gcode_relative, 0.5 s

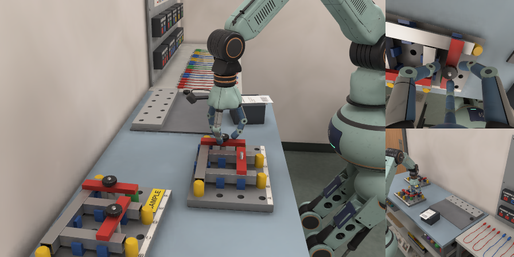R 446 303 938, -1 -1 -100, -28 -96 1, 43, tips 0 -30 146, 26 14 146, -25 16 146. Base. Camera 425 1221 1370, 11 -91 -41, -99 -12 0

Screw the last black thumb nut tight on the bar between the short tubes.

G91 G1 X9.8 Y-30.6 Z25.7 A0.0 B-0.1 C5.6 S42.8
M100 (index) -0.4 1.1 0.0
